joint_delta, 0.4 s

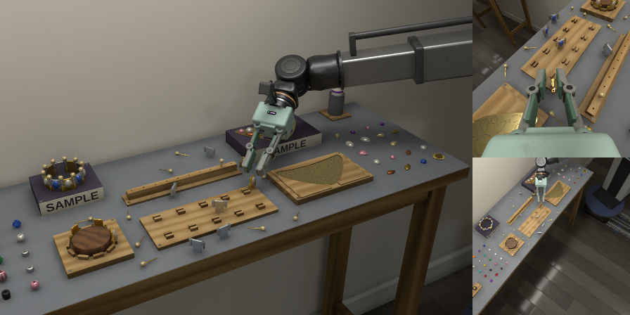R joints 20 80 120 127 62 -67 91, 834 -92 917, 57 65 -50, 75 -66 1, 17. Torso joints 662. Base. Camera 1120 754 1447, -24 -83 -50, -96 28 0

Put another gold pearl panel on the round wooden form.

R500489501501502507496500 B500500500
